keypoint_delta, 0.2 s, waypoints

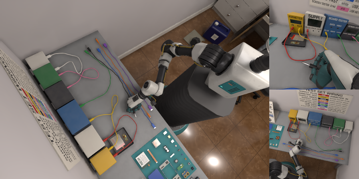R 200 1109 197, 12 91 -40, -96 0 -28, 0, tips 18 35 105, 19 57 107, 6 43 65, -9 41 57, -21 41 52. Base. Camera 1118, 18 94 30, 98 -18 0

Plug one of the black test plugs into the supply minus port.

R488460490489500495497500500t501510496i501490495m500501499r499501499l500501499 B500500500
